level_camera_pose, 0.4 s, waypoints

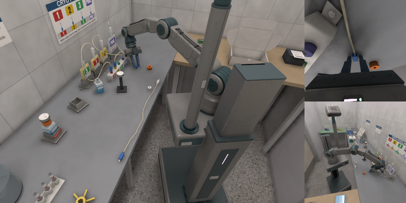R -90 692 1101, 25 88 -40, 85 0 53, 24. Base. Camera 711, 2 69 73, 100 -3 0
R477673525525588460585500553024 B500500500

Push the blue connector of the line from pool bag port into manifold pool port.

R477674525
